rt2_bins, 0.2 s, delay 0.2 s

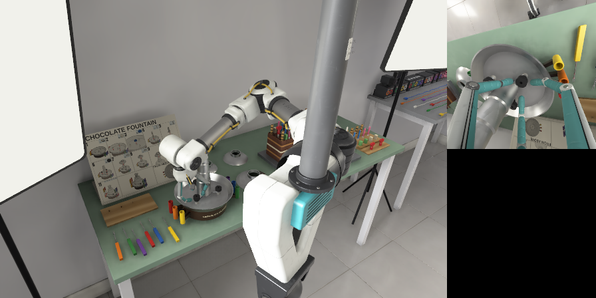R 507 -163 103, 11 -37 -92, 81 57 -13, 44, tips 0 -29 199, 23 16 200, -24 14 199. Base. Camera -227 483 907, 57 -63 -52, -74 -67 1

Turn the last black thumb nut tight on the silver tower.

0 133 122 128 127 133 142 192 128 128 128 129 127 129 128 128 128 128 128 128
